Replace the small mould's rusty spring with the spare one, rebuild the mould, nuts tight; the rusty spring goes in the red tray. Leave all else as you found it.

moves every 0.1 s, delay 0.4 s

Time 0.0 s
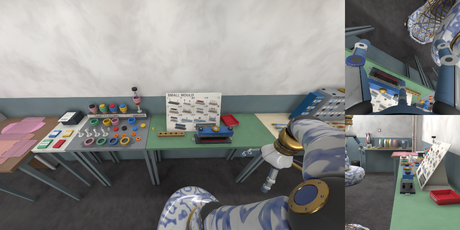C540 R591619308501600500401501489142t500418647i571541647m429541647e536532253

hold
B503496500
B510487500
B520475500
B529465500
B534458500
B535456500
B533459501
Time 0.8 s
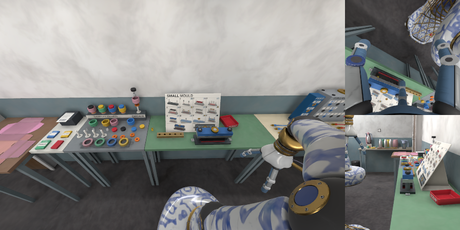C540 R591619309501600501401501489142t500418647i571541647m429541647e535532252

B528466501
B520475500
B510487500
hold
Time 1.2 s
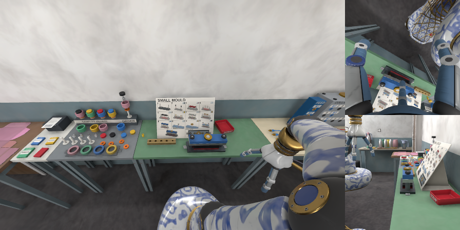C540 R591619308501600500401501489142t500418647i571541647m429541647e533532250

hold
hold
hold
hold
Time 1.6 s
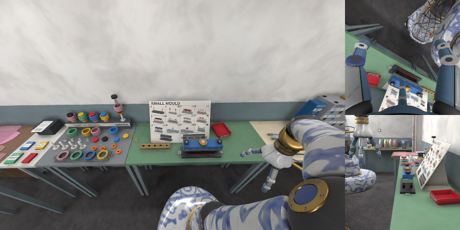C540 R591619308501600500401501489142t500418647i571541647m429541647e535532252

R499500503500515500500t500501500i499500500m501500500
R498500506500531500500t500507500i494497500m506497500
R495500512500544500500t500512500i490494500m510494500
R493500517500552500500t500511500i491494500m509494500
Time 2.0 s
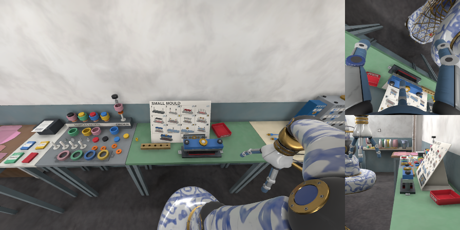C540 R591619308501600500401501489142t500418647i571541647m429541647e536532253

R491500524500557500500t500508499i491495499m509495499
R489500530500558500500t500506500i491495500m509495500
R487500535500558500500t500505500i490495500m510495500
R485501538500557500500t500506500i490494500m510494500
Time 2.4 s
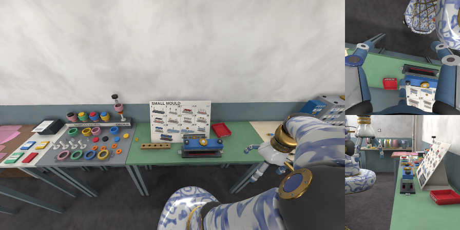C540 R589619312501600500408501538128t500428647i562536647m438536647e535531256

R484500539501558500500t500507500i490494500m510494500
R485500539501558500500t500508500i490494500m510494500
R485500538501558500500t500508500i490494500m510494500
R485501538501558500500t500508500i490494500m510494500
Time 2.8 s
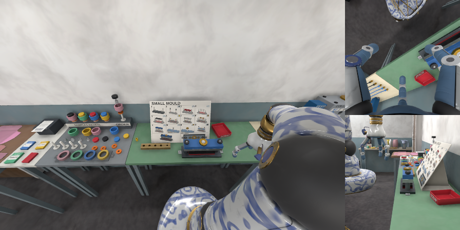C540 R584619326501600500469501595106t500436647i551530647m449530647e534531265

R486500536501557500500t500508500i490494500m510494500
R488500532501557500500t500508500i495497500m505497500
R490500526500558500500t500511500i496497500m504498500
R492500521500557500500t500512500
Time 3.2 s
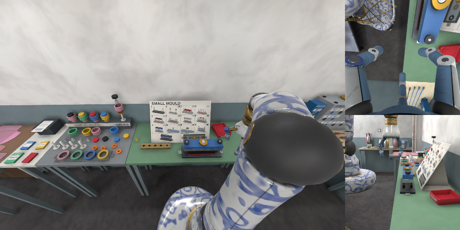C540 R578619343501600500552500585080t500446647i539523647m461523647e535532276

R495499514501548499500t500503499i493496498m507496498
R497498508501537499500t500512496i481490493m519489493
R498499503501521500500t500501500i499500500m501499500
R500501501500508500500t500510499i494496498m506496498
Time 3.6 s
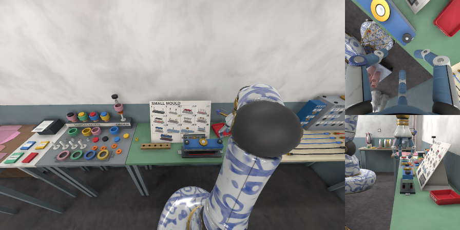C540 R573619356500600499599500516061t500458647i532518647m468518647e534534287

Rt500498502i510505503m490506503
hold
hold
Ri503502501
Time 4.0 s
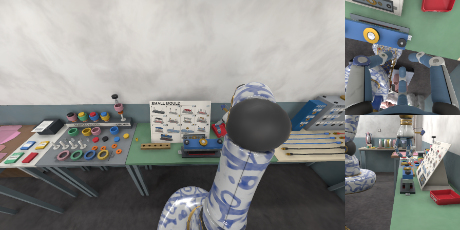C540 R571619359500600500596500471042t500466645i522513644m478513644e533535290

hold
hold
R500502500500512500500
R499505501500525500500
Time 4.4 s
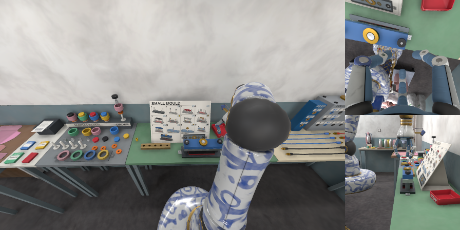C540 R571619359500600500596500471053t500465647i530517646m470517646e533535290

R499510502500537500500
R499514503500544500500e493503511
R498519504500547500500
R498522505500548500500
R499520505500548499500
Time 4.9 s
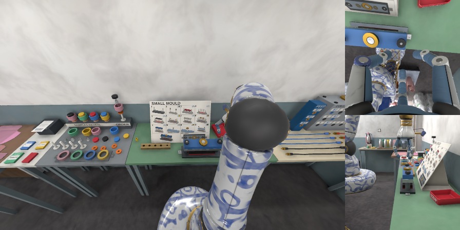C540 R571621359500600500589500454054t500465647i530517647m470518646e533535291

R498516504500546499500
R498510503500540500500
R500505501500531500500
R500502500500518500500
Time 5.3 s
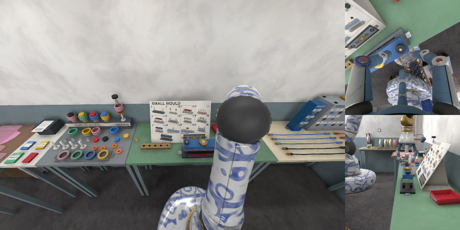C540 R571629361500600500540500408054t500465647i530517647m470518646e530537296

R499502500
hold
hold
hold
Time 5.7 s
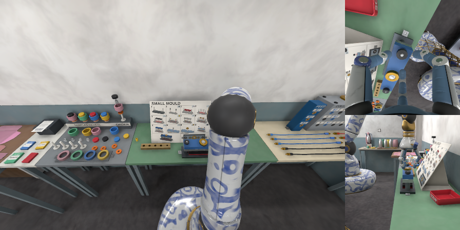C540 R570633362500600500482500402054t500465647i530517647m470518646e527539301

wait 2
R500507500t500505500i495497500m504498500
R500514500
R500518501t500505500m504498500
R500518500t500503499i496498499m503498499
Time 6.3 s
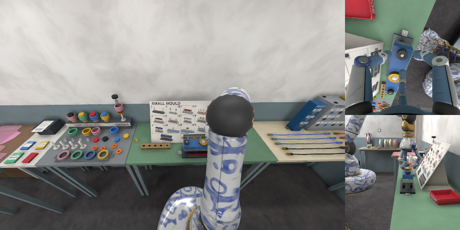C540 R570634362500600500476500403054t500465647i530517647m470518646e527539301

R500514500t500510497i487493495m512493496
R500508500t500502499i497499499m502499499
R500504500t500506499i493496498m506496498
Rt500495502i506504502m495502502
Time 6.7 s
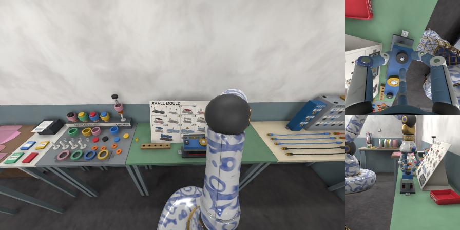C540 R570639362500600500476500403045t500470647i526515647m473516646e527540303

Rt500495503i508504503m496502502
Rt500493503i509505503m495503502
Rt500497503i503501503m499501502
R500500500t500502502i499499502m502499502
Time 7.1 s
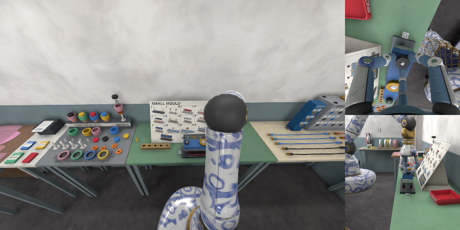C540 R570643363500600501477501403030t500476644i519511644m480512644e527541305

R500498500499499500500t500503501i498499501m502499501
R500498500t500505500i496498500m504498500
R500498500500499500500t500506500i495497500m505497500
R500499500500499500500t500501500m505497500
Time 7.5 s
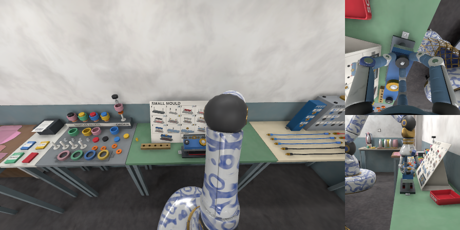C540 R570642363500600501477501403035t500475646i522513646m478513646e527541305

R500499500500499500500t500505498i495497498m506497498
R500500500500499500500t500514493i484491491m516491491
R501500500500498500500t500523488i475485483m526485483
Rt500525487i472484481m529483480
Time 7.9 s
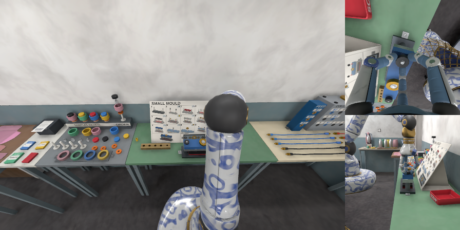C540 R570642362500600500478500402028t500478648i519511647m480511648e527541305

R500499500500499500500t500524487i473484481
R500499499500499500500
R500499499500497500500
R500499500500491500500
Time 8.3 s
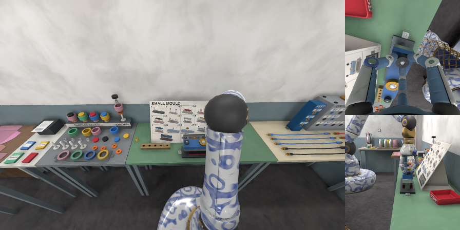C540 R570642362500600500480500402025t500480646i517510646m482510647e527541305

R500498500500481500500
R500498499500465500500
R500499499500451501500
R500498499500445501500
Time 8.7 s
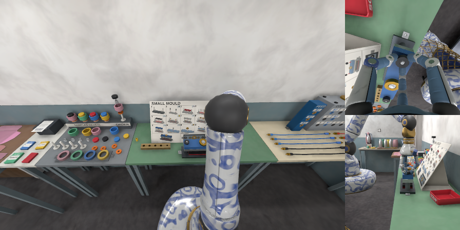C540 R570642362500600500484500401025t500480646i517510646m482510647e527541304

R500498499501444500500
R500498499501444500500
R501498499500444501500
R501498499500444501500
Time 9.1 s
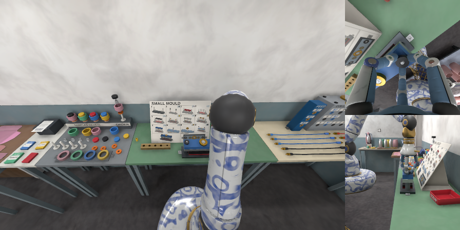C540 R570642362500600500540500408025t500480646i517510646m482510647e530540303

R501498499500448500500
R501498499500467500500
hold
hold
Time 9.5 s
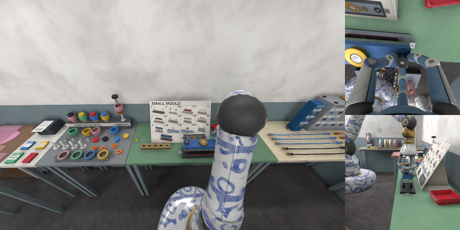C540 R570642362500600500595500468025t500480646i517510646m482510646e533539301

hold
Rt500512494i485491492m515491492
R500499498t500499500i499500500m501500500
R497499495i501500500m499500500
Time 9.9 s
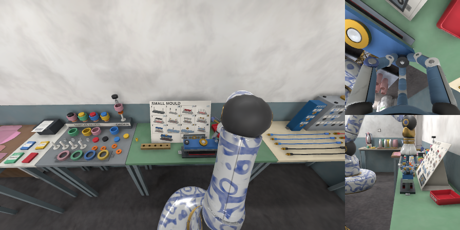C540 R570642362500600500600500508024t500480646i517510646m482510646e535539300

R493499492t500499500i501501500m498501500
R488500491t500498500i499500499
R484500490t500497500i497498498m497502500
R484501488t500492500i499499498m493504500
R486501485t500491500i497501497m492505500
R493501482i496502497
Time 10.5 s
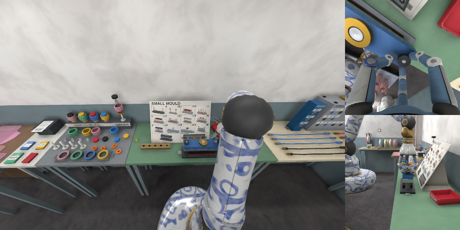C540 R569641361500600500600500508031t500478647i524513648m481511647e535538299

R501500480i496503498m497502500
R510500483
R517500490500501500500i495508500
R520501500i498511502
